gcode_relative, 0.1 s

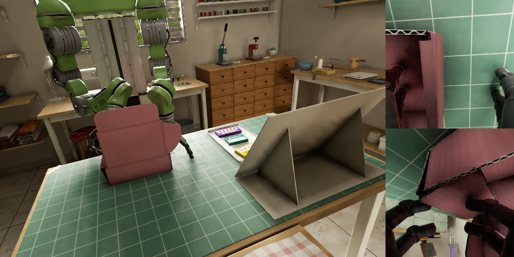R 477 -81 80, 58 -36 -73, 53 85 -1, 42, tips 19 -30 133, 18 28 131, -18 28 130, -18 -27 130. L 485 151 14, 1 0 -100, -2 100 0, 126, tips 18 74 147, 18 -75 146, -18 -74 147, -18 74 146. Base. Camera 1206 88 453, -89 19 -41, 25 96 -9

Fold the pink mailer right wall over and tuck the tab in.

T1 G91 G1 X-0.7 Y-6.7 Z1.2 A1.2 B3.5 C4.1 S40.6
T2 G91 G1 X0.0 Y0.0 Z0.0 A0.0 B0.0 C0.0 S118.0
